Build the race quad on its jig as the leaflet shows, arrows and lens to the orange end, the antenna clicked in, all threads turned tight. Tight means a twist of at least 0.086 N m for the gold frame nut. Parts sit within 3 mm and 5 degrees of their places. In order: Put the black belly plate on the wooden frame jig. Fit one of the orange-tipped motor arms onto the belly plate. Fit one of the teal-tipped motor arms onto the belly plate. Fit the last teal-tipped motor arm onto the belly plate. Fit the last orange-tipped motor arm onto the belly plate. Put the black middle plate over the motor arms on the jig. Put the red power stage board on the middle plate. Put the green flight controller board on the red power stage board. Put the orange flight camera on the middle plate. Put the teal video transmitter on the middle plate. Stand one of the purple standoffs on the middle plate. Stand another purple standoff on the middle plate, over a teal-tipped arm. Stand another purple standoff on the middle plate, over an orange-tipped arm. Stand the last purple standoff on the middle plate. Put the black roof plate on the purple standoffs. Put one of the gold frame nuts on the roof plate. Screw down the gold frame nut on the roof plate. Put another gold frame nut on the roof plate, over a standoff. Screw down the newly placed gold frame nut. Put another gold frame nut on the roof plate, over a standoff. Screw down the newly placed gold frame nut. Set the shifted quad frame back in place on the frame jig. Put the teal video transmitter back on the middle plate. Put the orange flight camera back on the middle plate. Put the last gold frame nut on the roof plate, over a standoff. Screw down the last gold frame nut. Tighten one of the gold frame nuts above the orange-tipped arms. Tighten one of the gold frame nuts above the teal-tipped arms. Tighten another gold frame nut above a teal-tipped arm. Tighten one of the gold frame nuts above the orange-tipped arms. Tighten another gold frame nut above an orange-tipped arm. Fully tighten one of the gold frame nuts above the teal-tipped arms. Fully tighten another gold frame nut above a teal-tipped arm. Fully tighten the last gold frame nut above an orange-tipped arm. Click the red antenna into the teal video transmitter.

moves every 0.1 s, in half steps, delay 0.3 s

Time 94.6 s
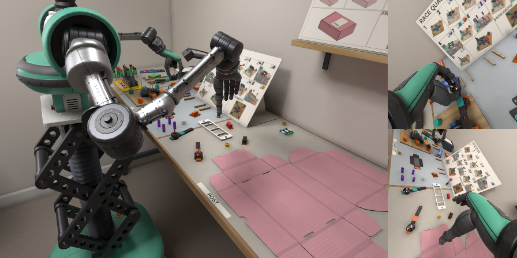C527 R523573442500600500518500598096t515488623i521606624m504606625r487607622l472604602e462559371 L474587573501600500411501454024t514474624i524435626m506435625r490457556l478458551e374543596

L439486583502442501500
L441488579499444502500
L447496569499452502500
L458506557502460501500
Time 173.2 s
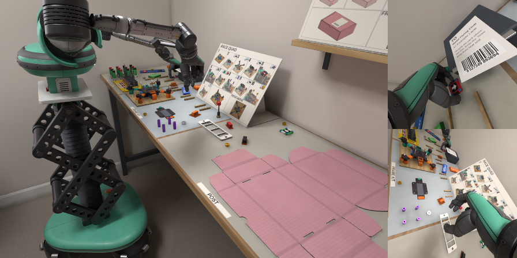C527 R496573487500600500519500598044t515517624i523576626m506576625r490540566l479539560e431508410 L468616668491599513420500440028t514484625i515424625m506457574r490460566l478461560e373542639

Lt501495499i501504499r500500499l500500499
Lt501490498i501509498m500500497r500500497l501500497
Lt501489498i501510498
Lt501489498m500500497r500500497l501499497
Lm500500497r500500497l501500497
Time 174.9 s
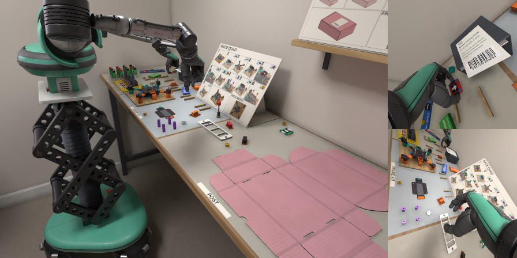C527 R496573487500600500519500598044t515517624i523576626m506576625r490540566l479539560e431508411 L463607664491599513420501440024t515481624i515428625m506456564r490459556l478459552e367538641

L469476382499504502500
L476472379499506502500
L479472378499506502500e519494499
L480472379499506502500
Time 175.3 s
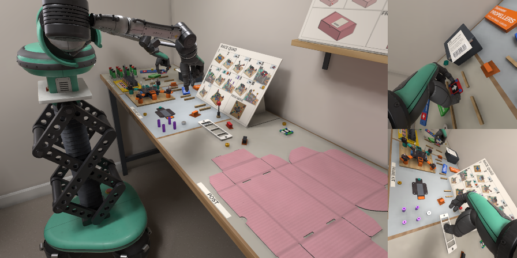C527 R496573487500600500519500598044t515517624i523576626m506576625r490540566l479539560e431508410 L451602644492599513419501442024t515481624i515428625m506455563r490457556l478459551e355535644

L482470380499506502500
L483470378499506502500
L484470377499506502500
L483472383499504502500e573498479
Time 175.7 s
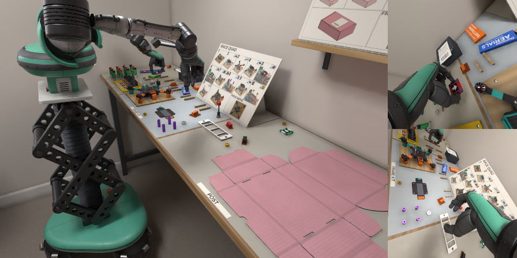C527 R496573487500600500519500598044t515517624i523576626m506576625r490540566l479539560e431508411 L447596618492599513416501445024t515481624i515428625m506455563r490457556l478459551e357535644

L483474390499504502500e576496474
L485484407499504502500e568502472
L491502431500504500500e553510475
L494524458
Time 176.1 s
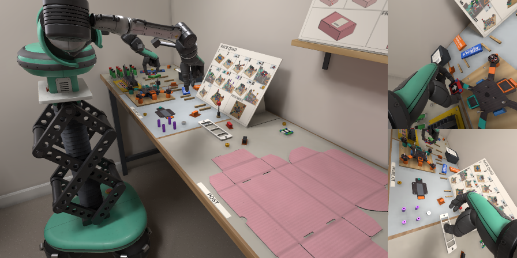C527 R496573487500600500519500598044t515517624i523576626m506576625r490540566l479539560e431508411 L444589593492599513414500448024t515481624i515428625m506455563r490457556l478459551e370535641

L497542480
L498544495
L500534500
L500520500
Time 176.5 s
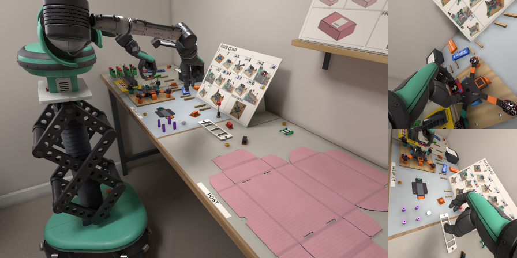C527 R496573487500600500519500598044t515517624i523576626m506576625r490540566l479539560e431508410 L442591580493599514413501450024t515481624i515428625m506455563r490457556l478459551e382537636

L500508500
hold
hold
L500506500499502502500
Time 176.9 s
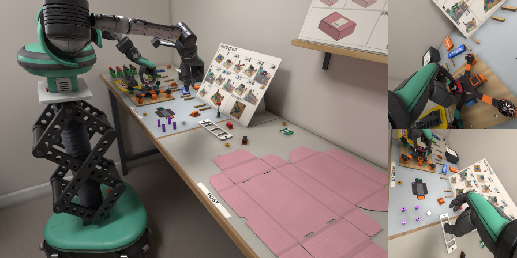C527 R496573487500600500519500598044t515517624i523576626m506576625r490540566l479539560e431508410 L442598579492599513413500450024t515481624i515428625m506455563r490457556l478459551e382541635

L500512500501502503500
L500514500
L500514500
L500510500
hold
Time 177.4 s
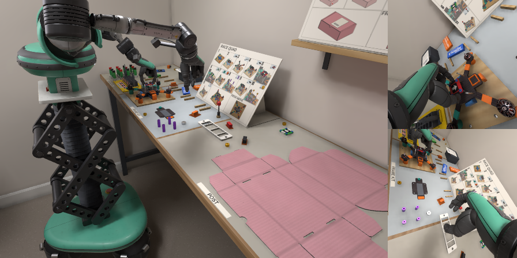C527 R496573487500600500519500598044t515517624i523576626m506576625r490540566l479539560e431508410 L442599579492599514413499451024t515481624i515428625m506455563r490457556l478459551e382541635

hold
L500508500
L500518500
L500520500
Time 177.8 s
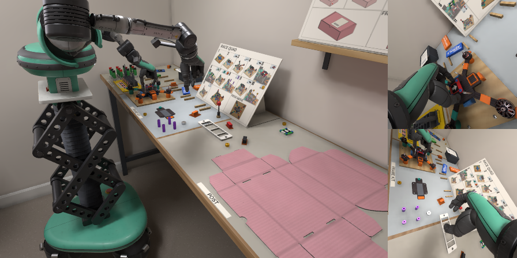C527 R496573487500600500519500598044t515517624i523576626m506576625r490540566l479539560e431508410 L442601579491599514413499451024t515481624i515428625m506455563r490457556l478459551e382542634

L500516500e503502499
L500510500e503498499
hold
hold
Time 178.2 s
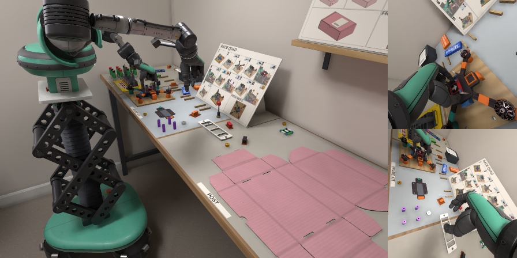C527 R496573487500600500519500598044t515517624i523576626m506576625r490540566l479539560e431508410 L442605579491599514413499451024t515481624i515428625m506455563r490457556l478459551e382544634

hold
hold
Rt500497501i500505501m500496498
Rt500488501i497514501m499482488
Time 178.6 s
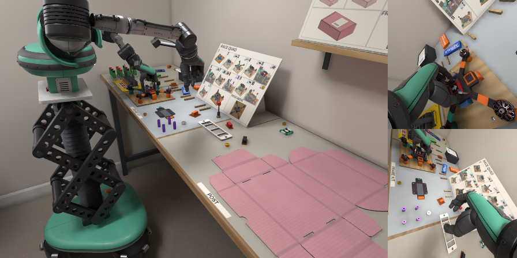C527 R496573487500600500519500598044t515517624i523576626m506576625r490540566l479539560e431508410 L442606579491599514413499451024t515481625i515428625m506455563r490457556l478459551e382543634

Rt500478500i494523499m499470468
Rt500476498i494523497m500475459
Rt500483497i495515497m501487468
Ri497506498m501497485
Rt500497499m501499494
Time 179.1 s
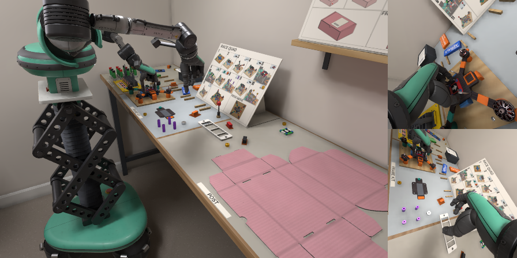C527 R496573487500600500519500598053t515505626i520591627m505555610r490540566l479539560e431508410 L442606579491599514413499451024t515481625i515428625m506455563r490457556l478459551e382543634

Rm500500495
hold
hold
hold
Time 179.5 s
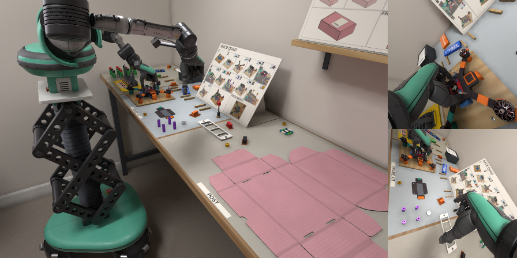C527 R496573487500600500519500598070t515489623i515605624m506543578r490540566l479539560e431508410 L442605579491599514413499451024t515481625i515428625m506455563r490457556l478459551e382543634

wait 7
Rt500508502i500497501 Lt500492499i501507499
Rt500513501i500492501 Lt500497500i500502500
Rt500515501i500488501 Lt500501500i500499500
Rt500512500i500490500 Lt500501500i500499500
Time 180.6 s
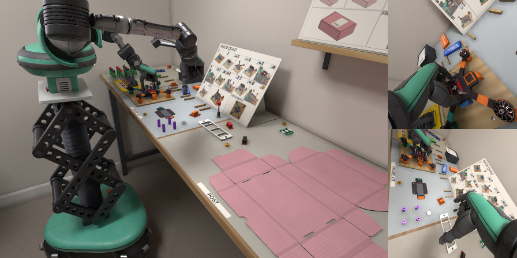C527 R496573487500600500519500598071t515488623i515605624m506543574r490540566l479539560e431508410 L442605579491599514413499451024t515481625i515428625m506455563r490457556l478459551e382543634

Rt500512500i500494499 Lt500502500i500498500
Rt500506500i500493499 Lt500502500i500498500
Rt500505500i500490500 Lt500505500i500494500m500500502r500501501l500501501
Rt500504500i500496500 Lt500504500m500501506r500502504l501502503
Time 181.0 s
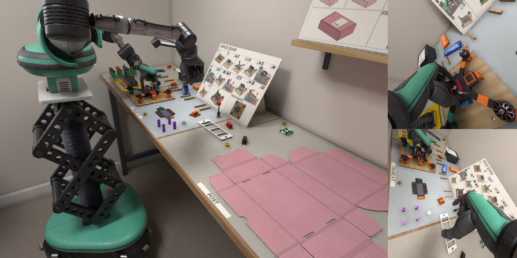C527 R496573487500600500519500598048t515504624i515591626m506543574r490540566l479539560e431508410 L442605579491599514413499451027t515482625i515427625m506455563r490457556l478459551e382543634

Ri500495500 Lm500502507r500501503l501502505
Rt500502500r500500499l500500499 Lm500501507r500501507
Rt500506499i500492499m500500497r500500497l500500498 Lm500500505
Rt500499500i500499500m500501500r499500500l500500499 Lr500501505l500500502
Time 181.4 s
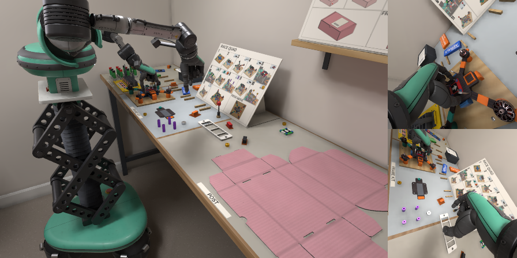C527 R496573487500600500519500598036t515512624i515582626m506543574r490540566l479539560e431508410 L442605579491599514413499451033t515487625i515421625m506456566r490459558l478460552e382543634

Rt500499500r500500501 Lt500499500m500499502r500500502
Rl500500501 Ll500500502
L498498499m500500501
L498490499l501500502
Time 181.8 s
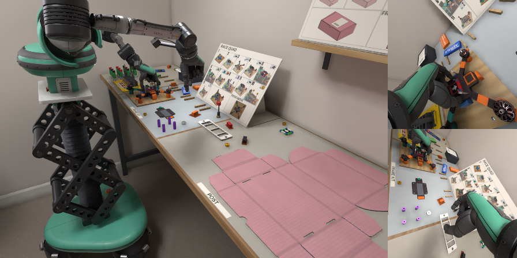C527 R496573487500600500519500598030t515515624i515578625m506544573r490540565l479539559e431508410 L442605579491599514413499451034t515487625i515420625m506457573r490460565l478461557e382543634

L500480500
L500460500
L499440502
L496424519498506499500
L495422541495514497500e441452536
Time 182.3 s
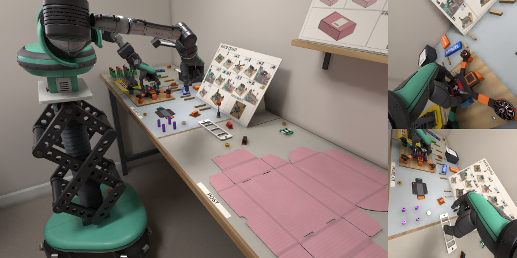C527 R496573487500600500519500598032t515514624i515579626m506544574r490540566l479539560e431508410 L442603579492599514413499451033t515487625i515420625m506457574r490460566l479461559e382543634

L489442577490524497500
L484464606489532496500
L479476619489538496500
L473478618489540496500
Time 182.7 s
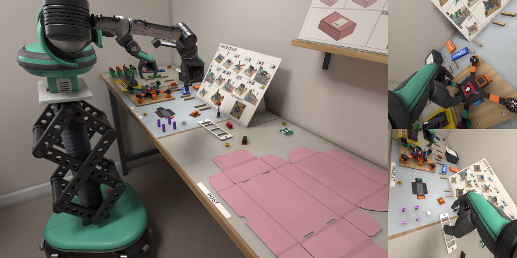C527 R496574487500600500519500598032t515514624i515579626m506544574r490540566l479539560e431508411 L442589583493599513411500455033t515487625i515420625m506457574r490460566l479461559e376536638

L460478613490540497500
L448476606492540498500
L436476599494542499500
L428478593496542500500
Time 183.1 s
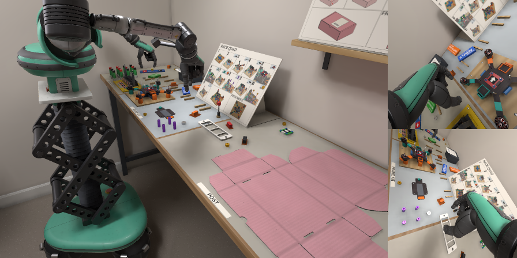C527 R496573487500600500519500598032t515514624i515579626m506544574r490540566l479539560e431508411 L437583607498600505402499480033t515487625i515420625m506457574r490460566l479461559e342530645

L424480583497540501500
L425480573498536499500
L434484557500530500500
L446488543499524502500
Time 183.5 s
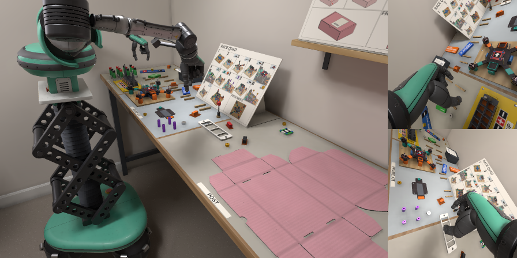C527 R496573487500600500519500598032t515514624i515579626m506544574r490540566l479539560e431508410 L424578628500600501400500510033t515487625i515420625m506457574r490460566l479461559e317527638

L464492528499518502500e486504492
L479494518500512500500e493508496
L491498509
hold
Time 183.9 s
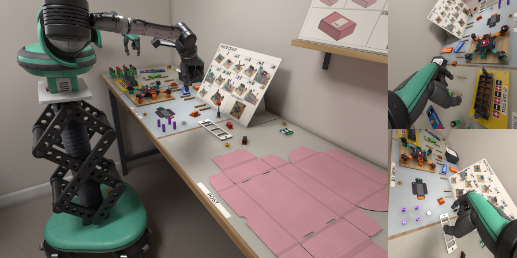C527 R496573487500600500519500598032t515514624i515579626m506544574r490540566l479539560e431508411 L410574641500600500405500531033t515487625i515420625m506457574r490460566l479461559e307525632

hold
hold
hold
B502494500
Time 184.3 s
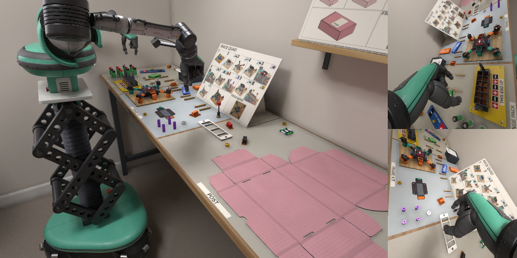C527 R496573487500600500519500598032t515514624i515579626m506544574r490540566l479539560e431508410 L407574643501600500407501536033t515487625i515420625m506457574r490460566l479461559e305526632

B505483500
B509470500
B512459500
B514450500
B516444500
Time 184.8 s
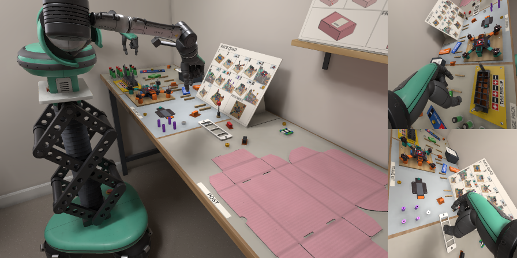C527 R497573486500600500519500598032t515514624i515579626m506544574r490540566l479539560e433508408 L408574642501600499407501536033t515487625i515420625m506457574r490460566l479461559e308526629

B517440500
B518438500
B518439500
B517443500
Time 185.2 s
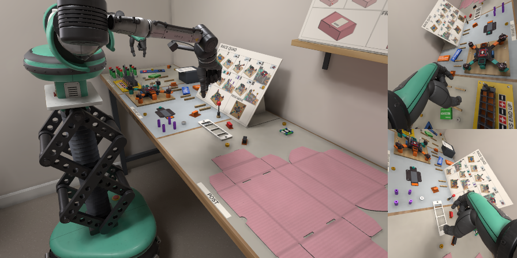C527 R513573470500600500519500598032t515514624i515579626m506544574r490540566l479539560e448508393 L424574626500600500407500536033t515487625i515420625m506457574r490460566l479461559e323526615

B515449501
B512457501
B509467500
B506478499
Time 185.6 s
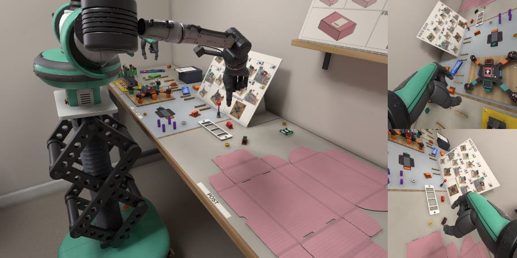C527 R533574450500600500519500598032t515514624i515579626m506544574r490540566l479539560e467508374 L444573607500600500407500536033t515487625i515420625m506457574r490460566l479461559e342526596

B503490500
hold
hold
hold
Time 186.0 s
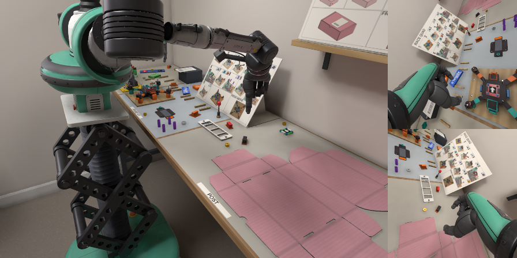C527 R544574439500600500519500598032t515514624i515579626m506544574r490540566l479539560e479508363 L455573596500600500407500536033t515487625i515420625m506457574r490460566l479461559e353526584

hold
hold
hold
hold
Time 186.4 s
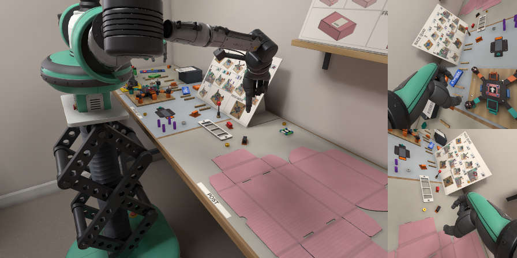C527 R543573440500600500519500598032t515514624i515579626m506544574r490540566l479539560e479508363 L454574597501600500407501536033t515487625i515420625m506457574r490460566l479461559e353526584

hold
hold
R508504507500504500500
R518510512501510503500
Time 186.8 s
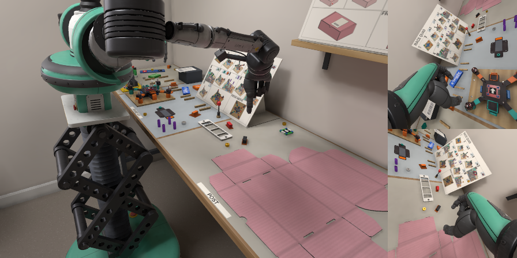C527 R544573439500600500519500598032t515514624i515579626m506544574r490540566l479539560e479508363 L455574596500600500407500536033t515487625i515420625m506457574r490460566l479461559e353526584

R535518524501516503500
R549524539503524504500
R566536553502534505500
R580544561503542506500
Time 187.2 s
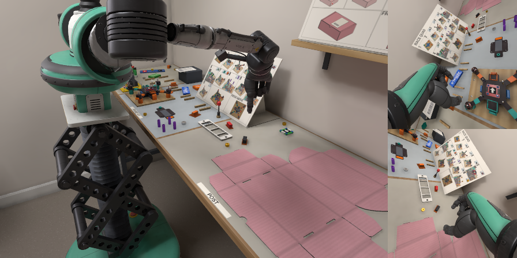C527 R545574441499600500522500597032t515514624i515579626m506544574r490540566l479539560e481509364 L455574596500600500407500536033t515487625i515420625m506457574r490460566l479461559e353526584

R589548566505548507500e563658563
R592548572505550507500e561628584
R592548577504548505500
R591548576504548505500
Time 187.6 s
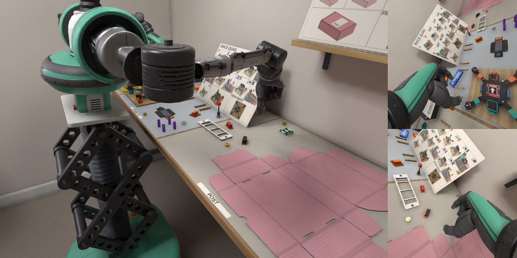C527 R559582451495600502544500590032t515514624i515579626m506544574r490540566l479539560e493531369 L455574596500600500407500536033t515487625i515420625m506457574r490460566l479461559e353526584

R588550572505548503500
R583552565504544500500
R559556547503530499500
R534558526503516499500
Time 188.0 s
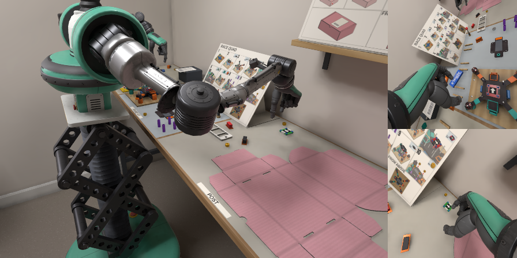C527 R578592467491599509573501568032t515514624i515579626m506544574r490540566l479539560e505554388 L455574596500600500407500536033t515487625i515420625m506457574r490460566l479461559e353526584

R513548510501508498500
R503532502
hold
hold
